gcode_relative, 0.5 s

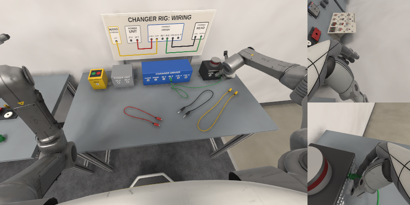R 737 -551 49, 51 21 -83, -1 -97 -25, 0, tips 18 39 122, 19 62 123, 7 48 68, -11 47 60. L 555 450 441, 100 -6 5, -8 -95 31, 104, tips 9 10 133, 25 -112 135, 7 -113 135, -11 -113 131. Base. Head -7 53. Camera 126 -10 627, 60 -7 -80, -12 -99 0

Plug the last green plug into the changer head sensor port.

T1 G91 G1 X-3.6 Y0.0 Z-1.1
T1 M100 (thumb) -3.0 -17.0 9.2
T1 M100 (index) -2.8 14.8 10.0
T2 G91 G1 X0.6 Y-0.2 Z-0.2
M100 (base) 0.2 -0.1 0.0
